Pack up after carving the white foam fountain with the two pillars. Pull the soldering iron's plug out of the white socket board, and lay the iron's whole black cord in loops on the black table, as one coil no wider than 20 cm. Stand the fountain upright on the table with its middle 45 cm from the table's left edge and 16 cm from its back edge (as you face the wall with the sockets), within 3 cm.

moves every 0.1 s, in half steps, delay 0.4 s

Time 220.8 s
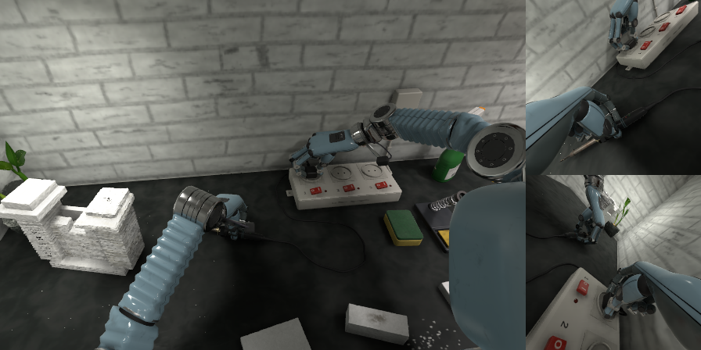C541 R537646419497598518400496507031t516565628i526611627m507614627r491562566l480560557e602579347 L485658374503598482484483403013t516427626i525397627m507397627r490435558l478438551e447634282

Rr500500497l500501497
R500490498
R500482498r500501498l500501498
R500470500
R500458498
R499450494502502501500i499488497r499502499l500501499
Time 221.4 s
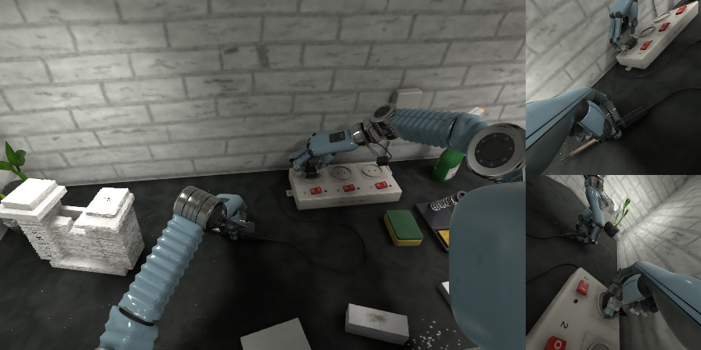C541 R537646419497598518400496507031t515565627i525611628m507614627r491562560l479561553e602579347 L485658374503598482484483403013t516427626i525397627m507397627r490435558l478438551e447634282

R498466490501504504500t502512497i499490498m499491498 L500498498
R487468480506512515500t501508498i500493499m500493500r499502499
R475452463512522526500t499490503i502502502m500500502r500500506l502498505
R480460466511518520500t499492503i502500503m501498503r500499514l502498512 L501496498
R492484485t499492502i501499502m500497502
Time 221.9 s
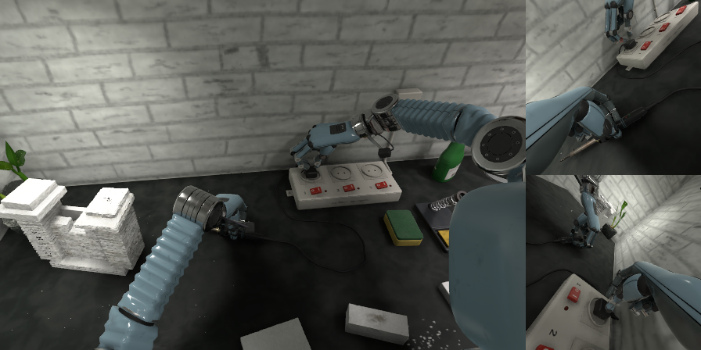C541 R537638418497598519400495508006t517579625i524599625m507603625r490563558l478563551e603573345 L485658374503598482484483403013t516427626i525397627m507397627r490435558l478438551e447634282

Rt500499500i500496501m500496501
Ri500496500m500495500
Ri500498500
R500500500500500500500 L500500500
R500500500t500500501i499497499m500498499r500500499l501500499 L500500500
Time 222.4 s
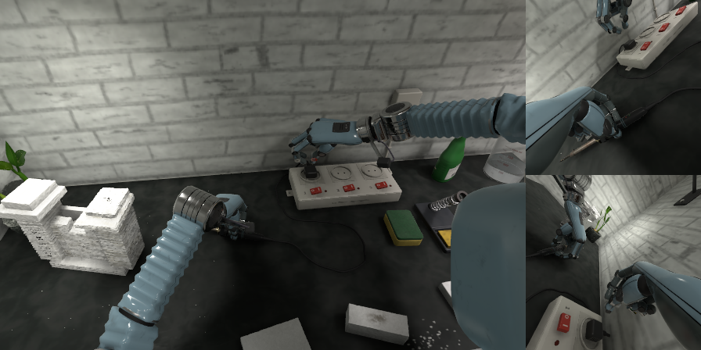C541 R532630414486596526404481519006t516574627i526596628m507597627r490563571l479561562e614564342 L484658374503598482484483403013t516427626i525397627m507397627r490435558l478438551e447634282

Rt501506500i498494498m499495498r500500496l501500497
Rt500499500i500501500m500500501r500500499l501500500
Rt500498500i501503501m500501501r500500501
Rt500499500i502511501m500512501
R503504503498496499500t500494502i500518501m500521500
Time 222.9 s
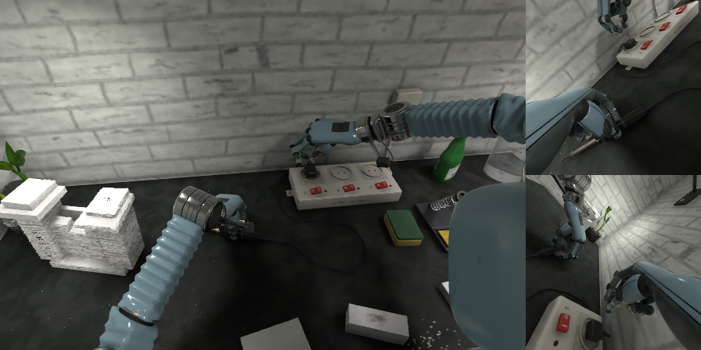C541 R532630414486596526404481519001t516575627i525592627m507593627r490563571l479561562e614565342 L484658374503598482484483403013t516427626i525397627m507397627r490435558l478438551e447634282

R506510507497494495500t500485500i500519500m500519500
R508514508496492493500t500485500i499518500m500517500
R508516508494492493500 Lt503485494i499512497
R509516510494492493500
R507516511494492491500t500500499
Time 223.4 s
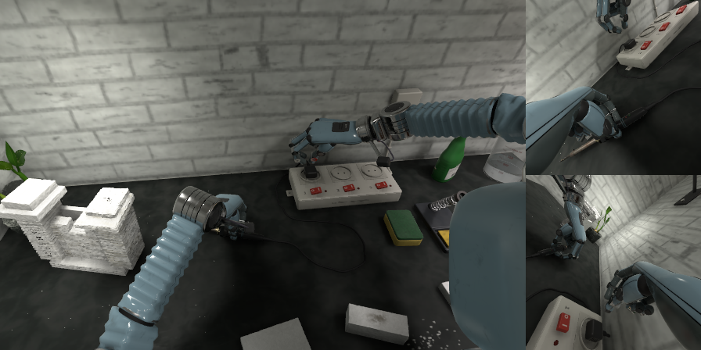C541 R532631414487596525403482517016t516573628i526605628m507607628r490563572l480561563e612566343 L484658374503598482484483403013t516427626i525397627m507397627r490435558l478438551e447634282

R507514511494492491500t500501499
R507514511494492493500
R509516510496492493500
R508516508496492493500
R506516507494494493500
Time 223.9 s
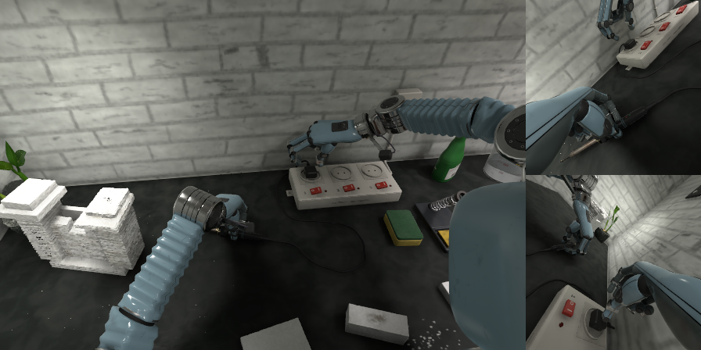C541 R535636417492598518401490510042t516560628i525619628m507619627r490563572l480561563e605572345 L484658374503598482484483403013t516427626i526398627m507397627r490435558l478438551e447634282

R504520507497496495500
R503522503499496496500
R502524501
R500522500
R500518500
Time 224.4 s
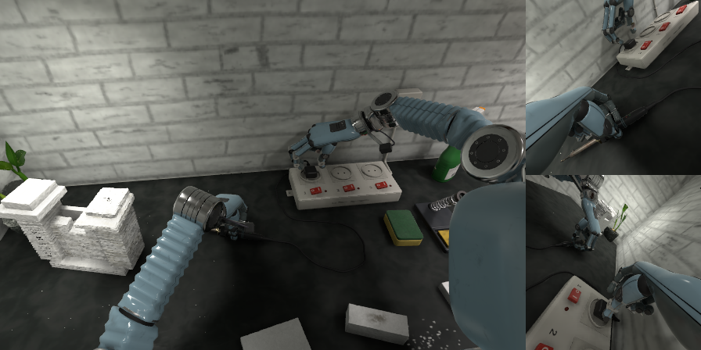C541 R537640419497599513400497503042t516560628i525619628m507619627r490563572l480561563e598584348 L484658374503598482484483403013t516427626i526398627m507397627r490435558l478438551e447634282

hold
hold
hold
hold
R502500500
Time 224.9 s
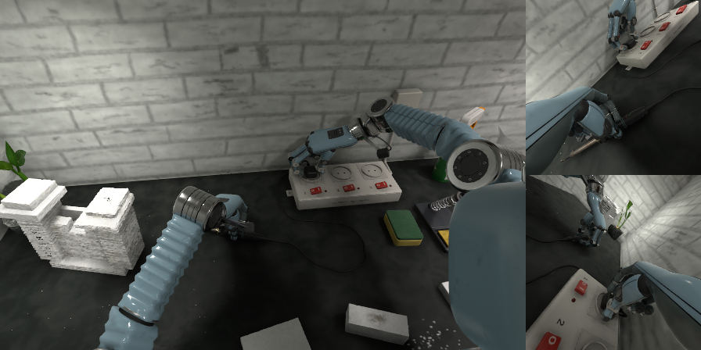C541 R537646419499599513400498502042t516560628i525619628m507619627r490563572l480561563e597588348 L484658374503598482484483403013t516427626i526398627m507397627r490435558l478438551e447634282

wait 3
Rt500503499i500495500m500495500
hold
Rt500504500m500495500
Rt500499500i500495500m500500499
Rt500499500
Ri500500499m500499500
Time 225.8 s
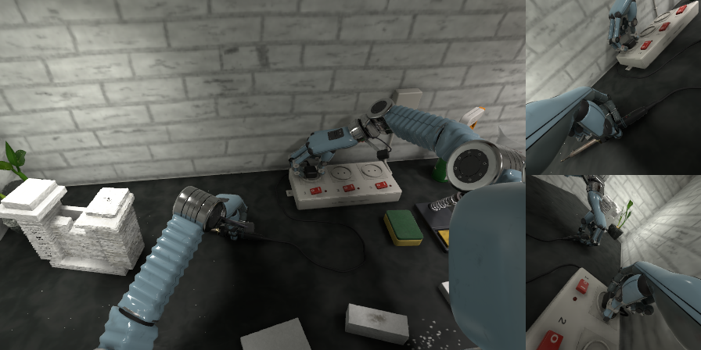C541 R537646420499599513400498502039t516561627i525616628m507617627r490563572l480561563e597588348 L484658374503598482484483403013t516427626i526398627m507397627r490435558l478438551e447634282

Rt501508500i500498499m500495500r500500498l500500498
Rt501514499i499494499m500491499r500499496l501500496
Rt501518497i499490498m500489497
Rt501515497r500500496l501500496
Rt501518496i499486498m499485497r500500496l501500497
Rr500500496l501500497
Rr500500496l500500497
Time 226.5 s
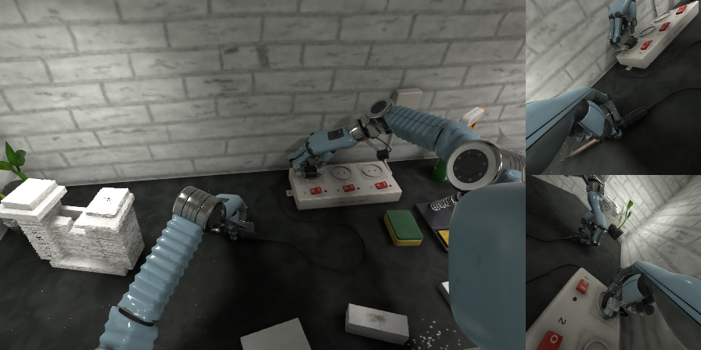C541 R537646420498599513400498502032t516565627i525612627m507615627r491563569l479561560e597588348 L484658374503598482484483403013t516427626i526398627m507397627r490435558l478438551e447634282

R502498500r499500496l500500497
hold
Rr499500497l500501497
R502496500
Rr500501498l500501498
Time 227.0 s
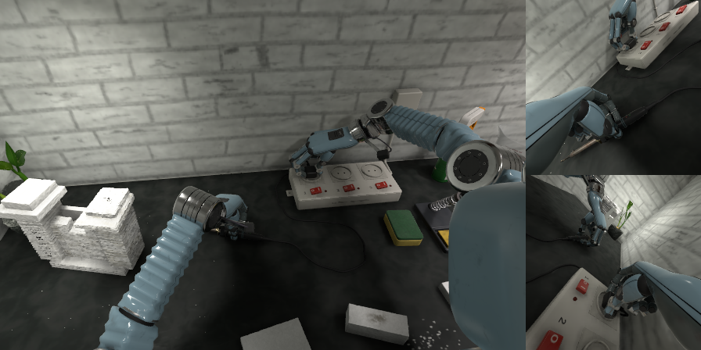C541 R537646420498599513400498501030t516566627i526612628m507614627r491562563l479561555e598588348 L484658374503598482484483403013t516427626i526398627m507397627r490435558l478438551e447634282

Li497512496
Rr500502499
hold
hold
Rt502517497r499502499
R502494500
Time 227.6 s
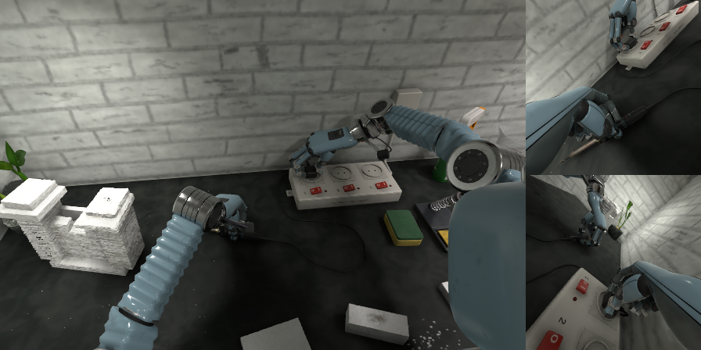C541 R537646420498599513400498501030t516566627i526612628m507614628r491563559l478562551e598588348 L484658374503598482484483403013t516428626i525398627m507398627r490435558l478438551e447634282

R502492500
R502490500
R502490500500500500500
R501488498
R501486498
hold
R502484500
R502482500
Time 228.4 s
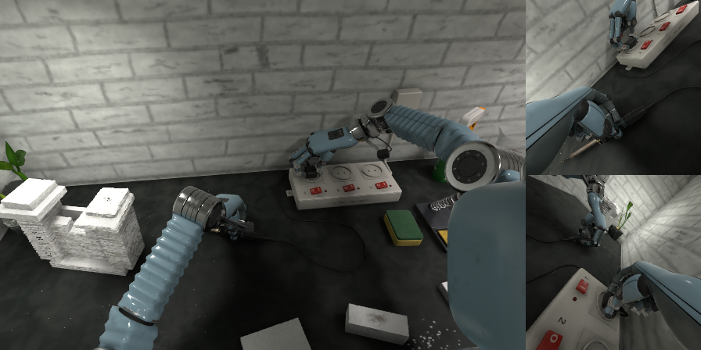C541 R537646419498599512400498501030t516566627i526612628m507614628r490565558l478562551e598588348 L484658374503598482484483403013t516428626i525398627m507398627r490435558l478438551e447634282

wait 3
R502480500
R502478500
hold
R501476498
hold
R502476500
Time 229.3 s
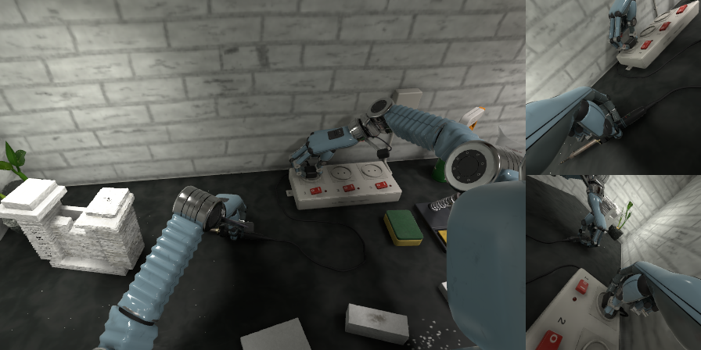C541 R537646420498599512400498501030t516566627i526612628m507614628r490565558l478562551e597588348 L484658374503598482484483403013t516428626i525398627m507398627r490435558l478438551e447634282

R502476500
hold
Rt502517497m500485495l501500499
hold
Lt501485494
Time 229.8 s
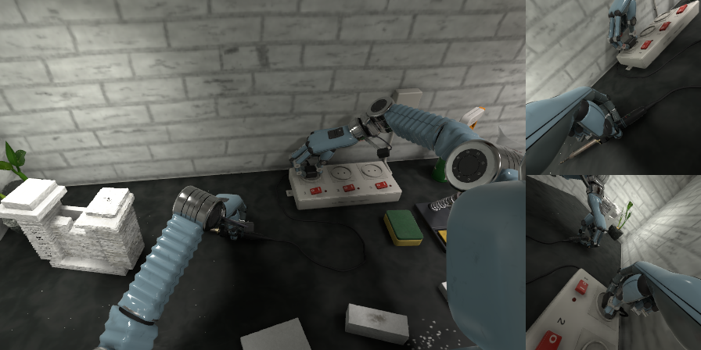C541 R537646420498599512400498501030t516566627i526612628m507614628r490565558l478562551e597588348 L484658374503598482484483403013t516428626i525398627m507398627r490435558l478438551e447634282

R502500500
hold
hold
R504490499
R501480498
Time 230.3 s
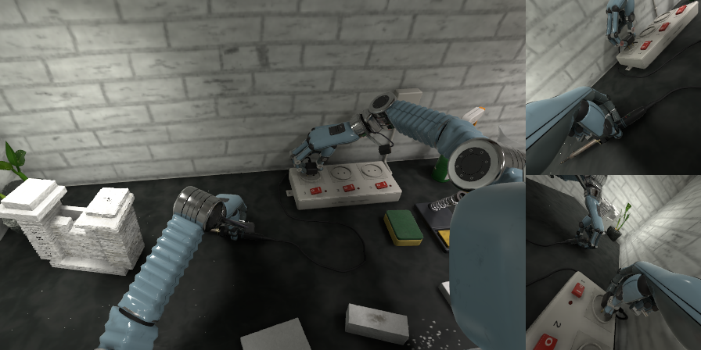C541 R537643420498599513400498501029t516567627i526612628m507613628r490565558l478562551e597587348 L484658374503598482484483403013t516428626i525398627m507398627r490435558l478438551e447634282

R499472496502502501500
R494468493503504505500
R491466486509510510500
R484466477516516515500 L502498500
R481464470517518519500
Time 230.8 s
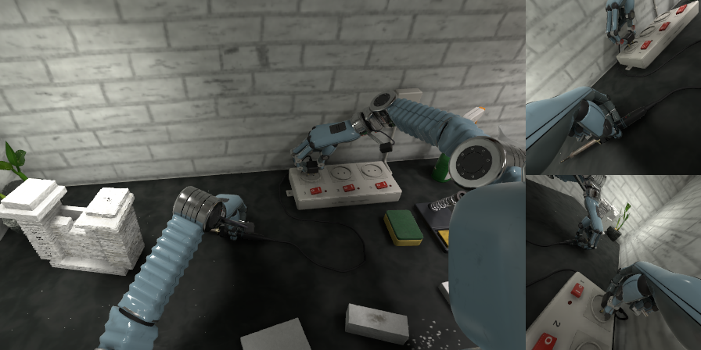C541 R538640419498599513400498502029t516567627i526612628m507613628r490565558l478562551e598583348 L484658374503598482484483403013t516428626i525398627m507398627r490435558l478438551e447634282

R479462464519522518500
R476456460521526518500
R473452457521526518500
R475452455518532514500 L500498498
R480444451512542507500e569554506
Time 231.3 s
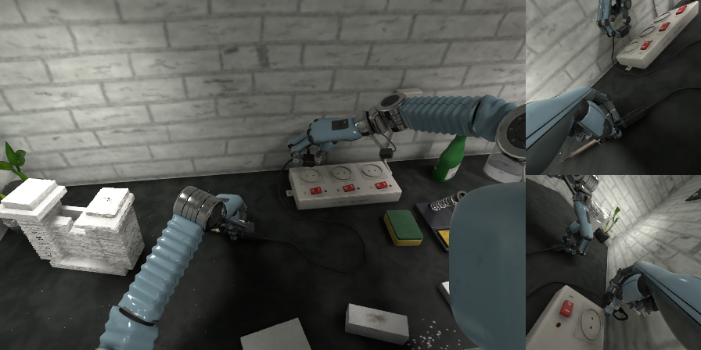C541 R533631415488596525402484514029t516567627i526612628m507613628r490565558l478562551e613564342 L485658374503598482484483403013t516428626i525398627m507398627r490435558l478438551e447634282

R486432448505550505500e528532506
R495432452490558502500
R503432460474562502500
R513442466462560503500
R522450472454556507500
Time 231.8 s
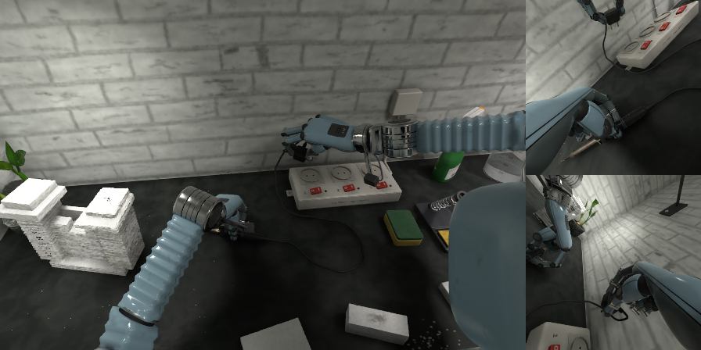C541 R527617403491589544415470542029t516567627i526612628m507613628r490565558l478562551e632570341 L484658374503598482484483403013t516428626i525398627m507398627r490435558l478438551e447634282

R529454477449554510500
R534456480446550515500
R539460481445548519500
R543464484446546523500
R545466483447544529500
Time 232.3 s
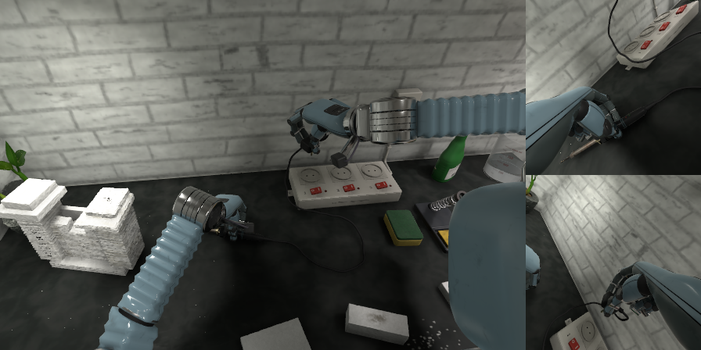C541 R531602392504599515453489587029t516567627i526612628m507613628r490565558l478562551e621555336 L484658374503598482484483403013t516428626i525398627m507398627r490435558l478438551e447634282

R547468481449542535500
R550468476451542538500
R551470474454544542500
R548470468459546545500 L499498496506502499500
R545470463463550544500e575506468 L499496494512506497500
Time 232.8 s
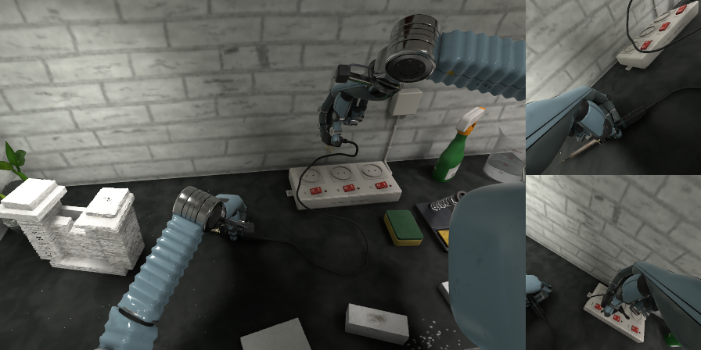C541 R541592384478592467491532594029t516567627i526612628m507613628r490565558l478562551e626554334 L484658374503598482484483403013t516428626i525398627m507398627r490435558l478438551e447634282

R533468457465556537500e563494461 L498494492516506496500
R520468454468560530500e541486464 L496496491518506496500
R504472456467564518500e512476473 L496498491518508496500
R490472457465566508500e481462482 L496498491518508496500
R476472460462566505500e458454489 L496496491518508496500
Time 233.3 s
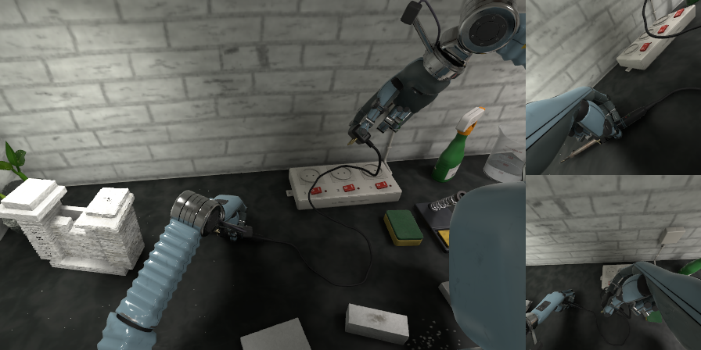C541 R552582374429557458508566575029t516567627i526612628m507613628r490565558l478562551e645556326 L484658374504599488481489402013t516428626i525398627m507398627r490435558l478438551e447636277

R471476464461566501500e445454492 L496496491518508496500
R466478467459564501500t503516497i498485497 L496498493518508496500
R462478468459562501500 L496500493518508496500
R462480468458562504500 L498498492518506496500
R460482470458562506500 L498498492516506496500
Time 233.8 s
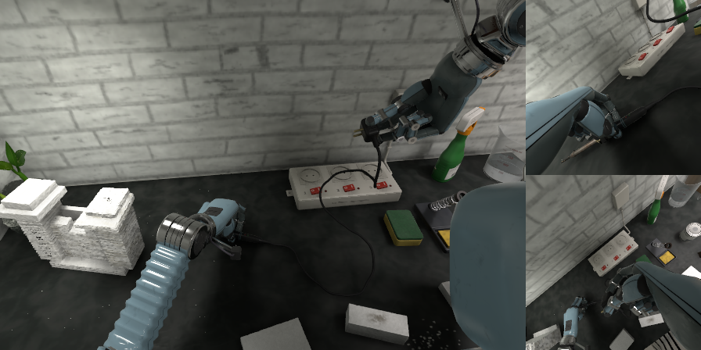C541 R550574363408538495534587537029t516567627i526612628m507613628r490565558l478562551e640546321 L483657372508600505474507404013t516428626i525398627m507398627r490435558l478438551e447641267

R459484473459560508500
R456484471462560511500e459480491
R456486471462562515500e470490497 L500498500
R456484471465562518500e480500503
R457488475469564517500e487498499
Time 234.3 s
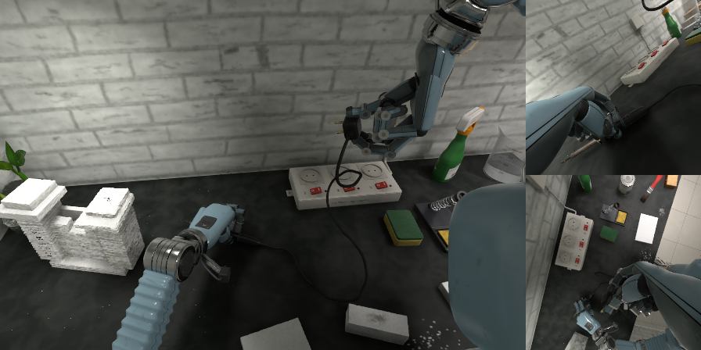C541 R539569356416542534536591477029t518567627i526612628m507613628r490565558l478562551e623538321 L483657371512597519468522408013t516428626i525398627m507398627r490435558l478438551e449646259

R457488473473566517500e489494496
R458488471478568511500e484492493
R460492477483570506500t500515496i498485496m499486495e473496498
R460492479486570501500e459498501
R465492482485568499500e450496497
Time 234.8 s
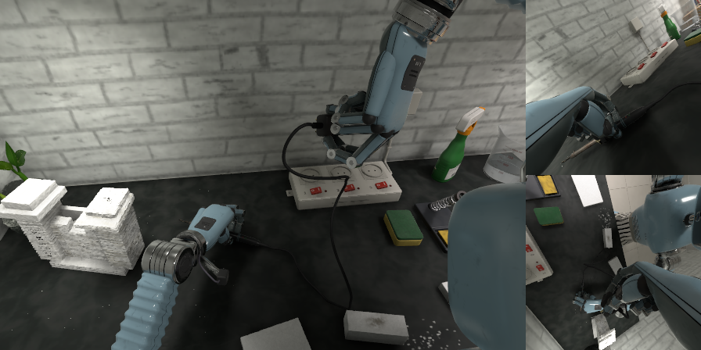C541 R528566350441548565495578437029t518567627i526612628m507613628r490565558l478562551e617536320 L482657371512597519468522408013t516428626i525398627m507398627r490435558l478438551e449645259

R474492486487554499500e457494492
R486496491491536498500e470496493
R495498495496518501500e487498497 L502498500
hold
hold
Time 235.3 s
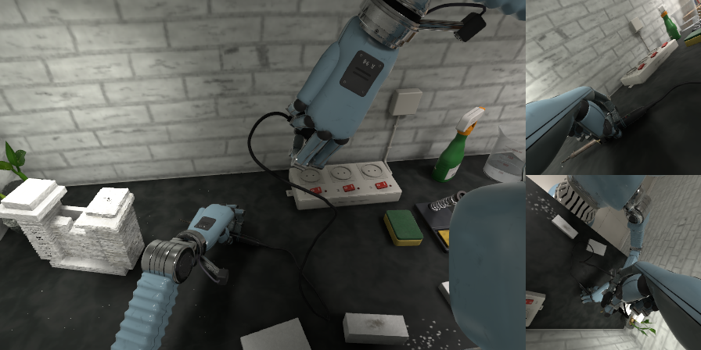C541 R519564345489559580452567444029t517566626i526612628m507613627r490565558l478562551e605535319 L482657371512597519468522408013t516428626i525398627m507398627r490435558l478438551e449645259

hold
R500498500
hold
hold
hold
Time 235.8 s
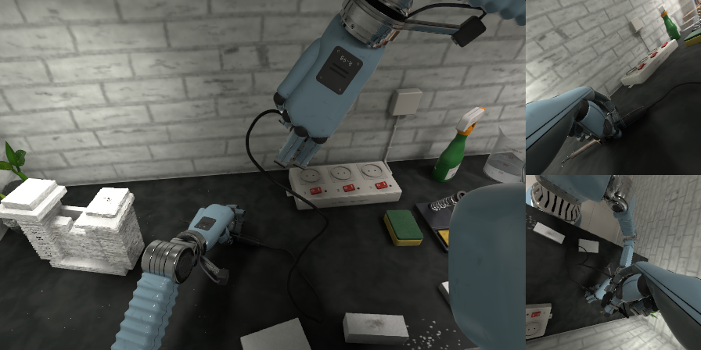C541 R518564344498561579446566448029t517566626i526612628m507613627r490565558l478562551e604534318 L482657371512597519468522408013t516428626i525398627m507398627r490435558l478438551e449645259

Lt501492497i499506498m500506498
Lt500499500i500501500m500501500
L500500500t500502500i500498500m500498500
Lt500503501i500496500m500496500
Lt500505501i500490500m500490500r500500502l500500502
Lt500515500i500486500m500486500r500501506l501501505
Lt500511500i501490500m500490500r500504507l502503506
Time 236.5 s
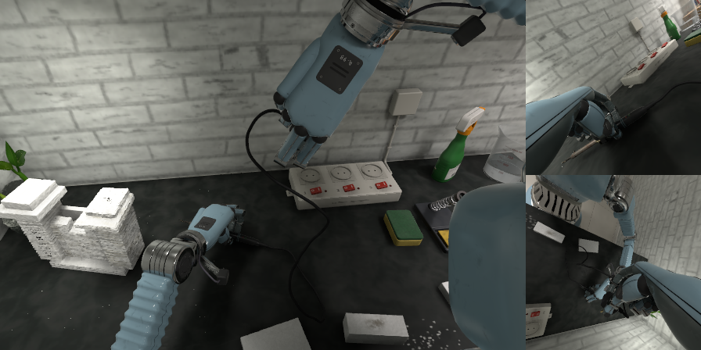C541 R518563344498561579446566448029t517566626i526612628m507613627r490565558l478562551e604534318 L482657371512597519468522408016t516430627i525398627m507397627r490435558l478438551e449646259

Lt500506500r500501508l502501507
Lt500498500l501499504
Lr500499505l501499504
hold
Lr500500503
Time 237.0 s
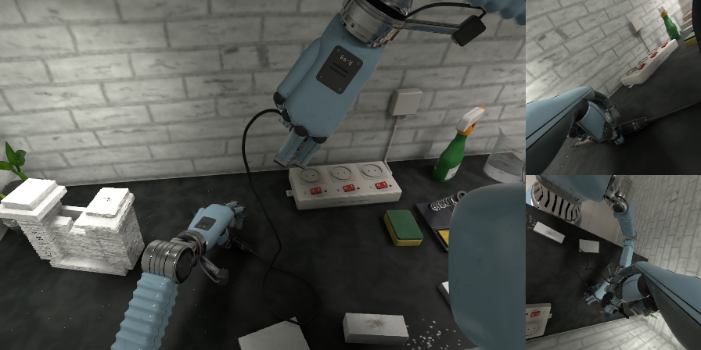C541 R518563344498561579446566448029t517566626i526612628m507613627r490565558l478562551e604534318 L482657371512597519468522408043t516442627i525384627m507383627r491438564l479440556e449646259

Ll501500502
hold
Lr500500501
hold
hold
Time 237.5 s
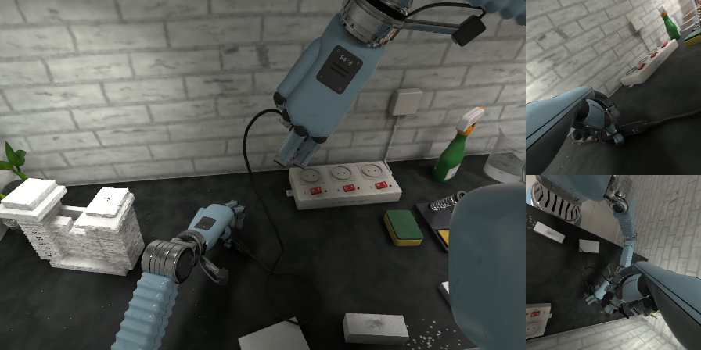C541 R518563344498561579446566448029t517566626i526612628m507613627r490565558l478562551e604534318 L482657371512597519468522408040t516440627i526384627m507383627r491437571l480440563e449645259

L502500500
L502502500
hold
L500502498
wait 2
R504508509493502497500 L500500500502508500500t500496499i500505500m500505500
R509518521482506494500t500516497 L496500499502518500500
R514534542466510494500 L492502500502532500500t500496499i500505500m500505500
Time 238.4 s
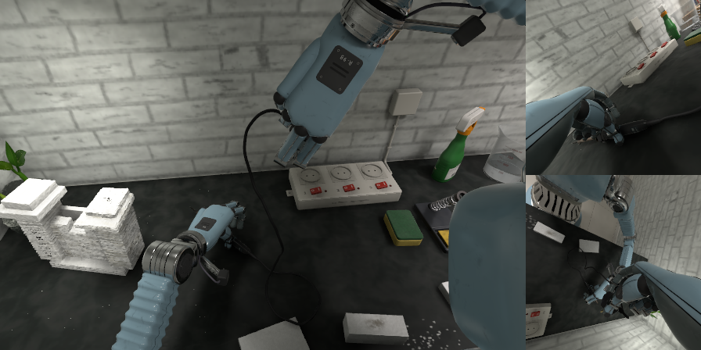C541 R518563344498561579446566448029t517566626i526612628m507613627r490565558l478562551e604534318 L482657371512597519468522408040t516440627i526384627m507383627r491437572l480440563e449646259

R520546559451516493500 L489502498503542497500t500495499i500505500m500505500
R526558574439522496500 L492500500503536497500t500495502i500505501m500505500
R529566581434528499500 L496498499504524499500t500495500i500505500m500505500
R534572582433534505500 L500498498502512500500t500494499i500505500m500505500
R533574579437540511500 Li500505500m500505500
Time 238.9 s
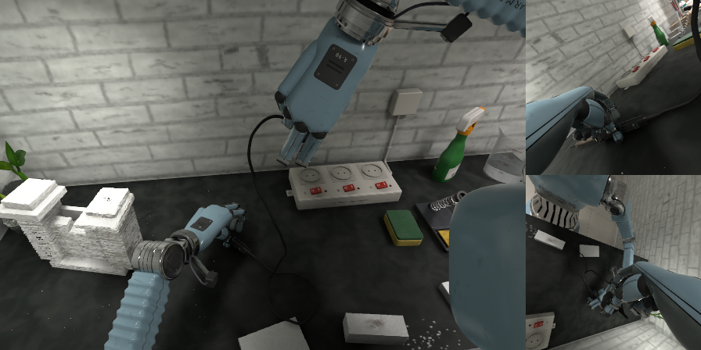C541 R521570350505575566445557439029t517566626i526612628m507613627r490565558l478562551e599542326 L481658370516597518452524416030t516435627i526389627m507388627r491437572l480440563e448644262

R536574574440546516500 Lt500497499i500505500m500505500
R539576569445550519500 Lt500502502i500501500m500499500
R540576565452554524500 Lt501497499i499503499m500503499r500500498l500500498
R539578554457558527500 Lt501490496i498506498m500507497r500501496l501500496
R541578542466564529500 L501500498500496500500t501484495i498509498m499510497
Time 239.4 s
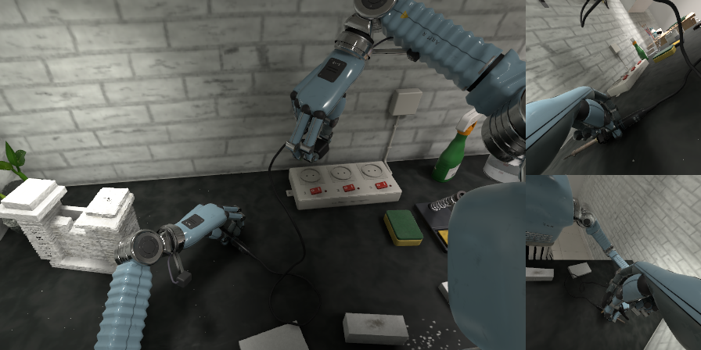C541 R530590369510599505422511438029t516566626i526612628m507613627r490565558l478562551e598567342 L481658370520596518439527425016t516428626i526396627m507395627r491437572l480440563e449644265

R538578532474568529500 L501500496500494500500r500500496l501500496
R535576517483572524500 L501498494500492500500t502484495i499512497m499512497r499500496l501500497
R531578501492574518500 L501500494500492500500t502484492r499500496l501500497
R525570482501574506500 L500500492500492500500r499500496l500500497
R515562468505572495500 L501500494500490500500i498511498r500500496l500500497
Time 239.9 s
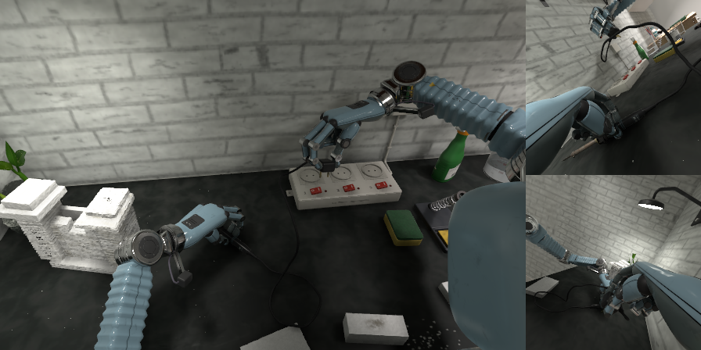C541 R539612383476591467404472492029t516566626i526612628m507613627r490565558l478562551e634588345 L481658370520596518441526424013t516427627i525398627m507397627r491438568l480440559e449645264

R502546456507560488500 L499500494500492500500
R498532455506548482500e477402489 L499500494500494500500i498510498r500500497l500499497e501500494
R499528459505544478500 L499500496500494500500e500498490
R495536454499548467500 L501498496500494500500r499499498l500499498e499498488
R487538444492556459500 L501498494500492500500
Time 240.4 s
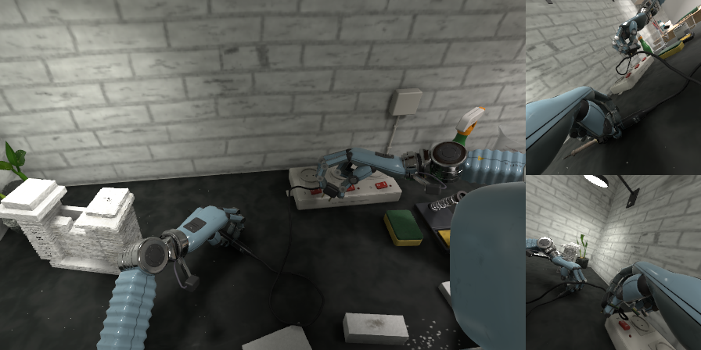C541 R545633381453588490424466555029t516566626i526612628m507613627r490565558l478562551e657583331 L481658369519596519447526419012t515427626i526400627m506397627r491438562l479439554e449645260

R485540438487560452500 L498500492500490500500
R490538439482560451500 L501498494500490500500r500498499l500499499
R491532445477556454500 L501498494500492500500
R490528449472554459500m500486494 L501498496500492500500
R492522457474544469500 L503498497
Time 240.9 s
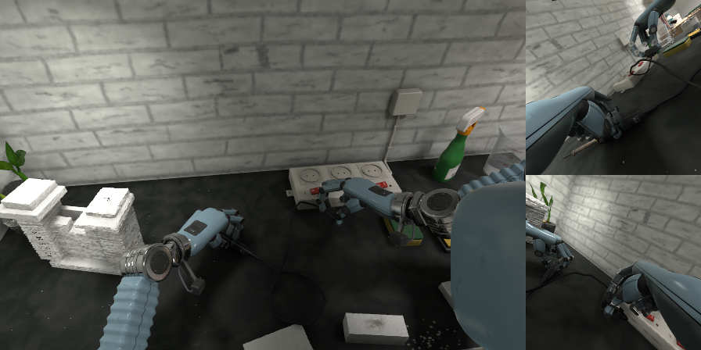C541 R543643369477597504454485587029t516566626i526612628m507613627r490565558l478562551e629560337 L481658367517596520453526416012t515427626i526399627m506397627r490437559l478438552e448644256

R492516467481530480500 L501500498
R495508481489518488500e459500491
hold
hold
hold
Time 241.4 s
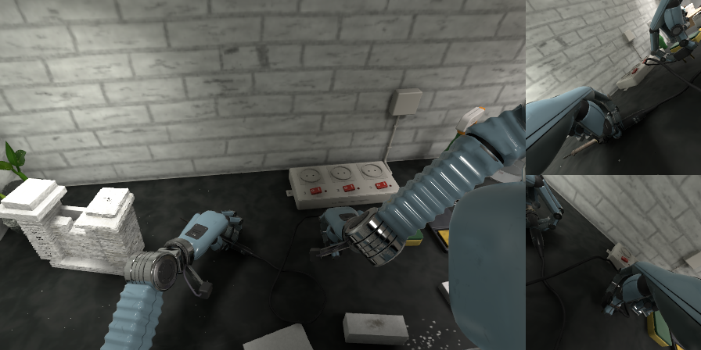C541 R542652355509598483501516599030t516566626i526612628m508613627r490565558l478562551e595555336 L480658366516596521459526413012t515427626i526399627m506397627r491436558l478437551e448644254

hold
hold
hold
L500500498
R498500499
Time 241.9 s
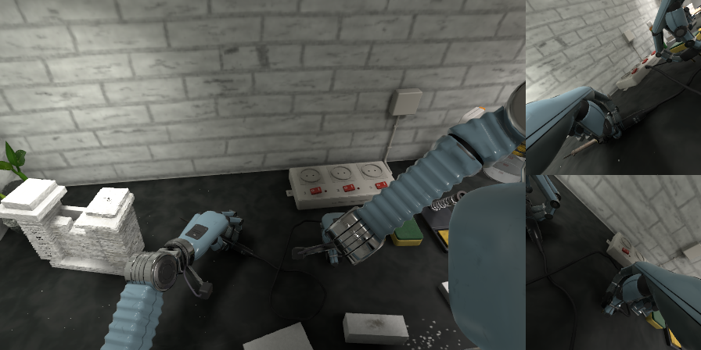C541 R542653354512597480507519598030t516566626i526612628m508613627r490565558l478562551e593554335 L481658366516596521459526413012t515427626i526399627m506397627r491436558l478437551e448644254

hold
R500500500 L500500500
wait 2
Rt501511499i499490498m499490497
Rt500503499i500497499m500497499
Rt500499500i500501500m500501500l500500501
Rt500497500i500504500m500503500l500500501
Rt500495501i500505500m500505500r500500501
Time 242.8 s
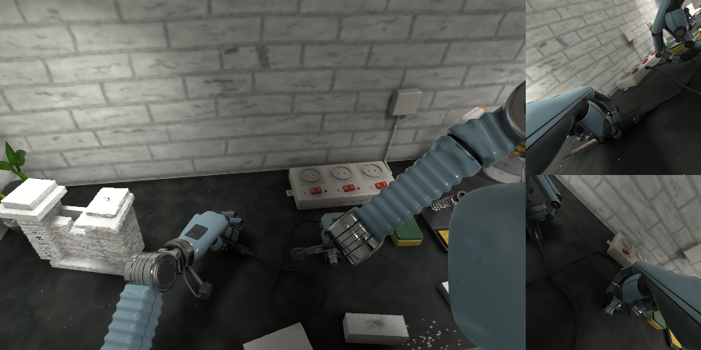C541 R542653354512597480507519598030t516566626i526612628m508613627r490565558l478562551e593554335 L480658366516596521459526413012t515427626i526399627m506397627r491436558l478437551e448644254

Rt500485501i499514499m500514500r500501504l500500503
Rt500487501i500512499m499511500r500498508l502498507
Rt500492500i500507499m499506500r500499505l501499504
Ri500501500r500499508l502498505 Lt503484493i498511497m500511497r499499499
Rr500500506l502499504
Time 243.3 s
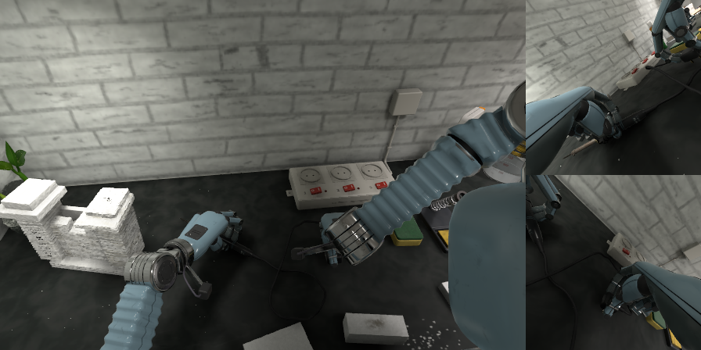C541 R542653354512597480507519598039t516562627i526617628m508618627r490565559l478562552e593554335 L480658366516596521459526413012t515427626i526399627m506397627r491436558l478437551e448644254

Rr500499505
Rr500500502l501500502
Rr500500502l500501501
Rl500501501
hold
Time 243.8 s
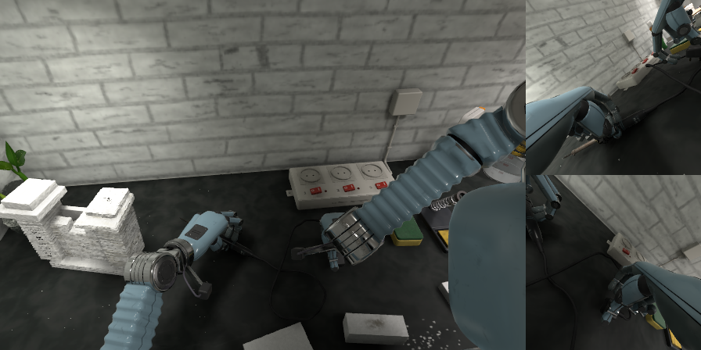C541 R542653354512597480507519598058t516552628i526627627m507627627r490563569l480560561e593554335 L480658366516596521459526413012t516427626i526400627m507397627r490435558l478437551e448644254

hold
R502498500
R502488500500498500500
R500472498500494500500
R500448498500488500500
R500430498500478498500
R500426498501454496500e567460478
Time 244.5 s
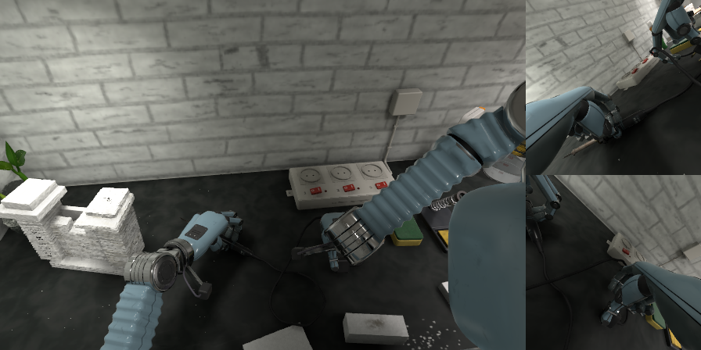C541 R542652354512597480506519598058t516552628i526627628m507627627r490563572l479560562e594554335 L480658366516596521459526413012t516427626i526400627m507397627r490435558l478437551e448644254

R497434497503432495500e588470481
R499456496503418493500e594492490
R499478496502414491500e594510498 L500500500
R499488494502414491500e588520500
R501488494503414493500e579522496
